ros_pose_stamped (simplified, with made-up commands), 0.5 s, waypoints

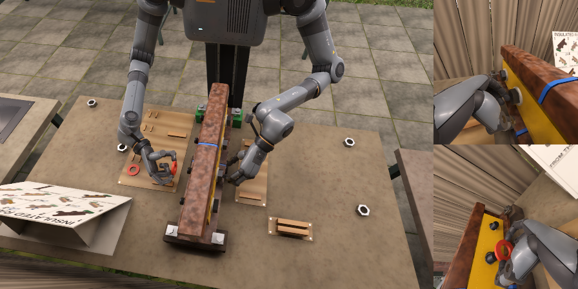R 550 -98 110, -2 100 1, 91 2 -42, 26, tips 18 18 107, 27 75 109, 6 45 63, -14 43 57. L 531 83 113, 1 -61 -79, -100 0 -1, 34, tips 16 -21 123, 26 -72 124, 6 -72 125, -13 -40 66. Base. Camera 840 87 795, -51 -8 -86, -15 99 0
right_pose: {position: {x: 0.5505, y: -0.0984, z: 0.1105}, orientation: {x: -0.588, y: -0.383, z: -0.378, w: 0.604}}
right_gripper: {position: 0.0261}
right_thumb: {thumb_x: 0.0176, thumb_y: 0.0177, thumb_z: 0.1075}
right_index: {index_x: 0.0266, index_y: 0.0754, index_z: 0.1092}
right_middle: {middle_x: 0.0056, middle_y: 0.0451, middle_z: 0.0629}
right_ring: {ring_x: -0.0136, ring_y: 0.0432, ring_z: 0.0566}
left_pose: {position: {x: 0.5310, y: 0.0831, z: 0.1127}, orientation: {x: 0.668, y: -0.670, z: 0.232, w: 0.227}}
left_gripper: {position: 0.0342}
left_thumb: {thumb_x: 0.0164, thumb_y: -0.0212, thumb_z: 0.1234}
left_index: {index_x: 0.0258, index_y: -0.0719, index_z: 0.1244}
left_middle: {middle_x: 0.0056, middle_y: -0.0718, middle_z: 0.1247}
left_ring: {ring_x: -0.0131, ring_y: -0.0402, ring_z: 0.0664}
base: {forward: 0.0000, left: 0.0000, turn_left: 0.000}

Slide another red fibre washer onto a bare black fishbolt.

right_pose: {position: {x: 0.5499, y: -0.0672, z: 0.1096}, orientation: {x: -0.597, y: -0.376, z: -0.386, w: 0.594}}
right_gripper: {position: 0.0109}
right_thumb: {thumb_x: 0.0189, thumb_y: 0.0224, thumb_z: 0.1068}
right_index: {index_x: 0.0266, index_y: 0.0710, index_z: 0.1083}
right_ring: {ring_x: -0.0135, ring_y: 0.0433, ring_z: 0.0566}
left_pose: {position: {x: 0.5311, y: 0.0820, z: 0.1128}, orientation: {x: 0.667, y: -0.671, z: 0.232, w: 0.227}}
left_gripper: {position: 0.0347}
left_thumb: {thumb_x: 0.0164, thumb_y: -0.0213, thumb_z: 0.1234}
left_index: {index_x: 0.0258, index_y: -0.0735, index_z: 0.1247}
left_middle: {middle_x: 0.0056, middle_y: -0.0727, middle_z: 0.1246}
left_ring: {ring_x: -0.0132, ring_y: -0.0402, ring_z: 0.0665}
